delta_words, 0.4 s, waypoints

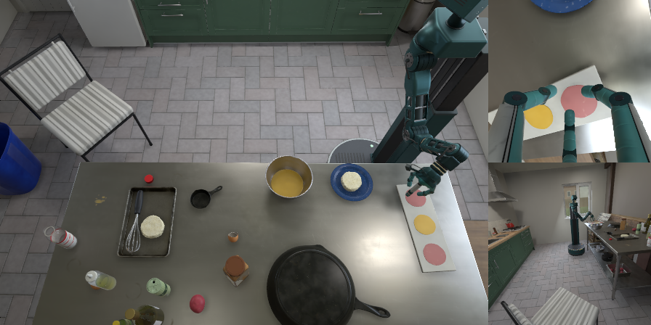R 721 1333 570, -17 98 -11, 79 20 58, 46, tips 0 -32 153, 26 15 152, -27 15 153. Base. Camera 2306, -2 88 48, 100 2 0

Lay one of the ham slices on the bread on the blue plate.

R right 21 down 1 near 6 ccw 1 close 1t500501500i500501500m500500500 B500500500
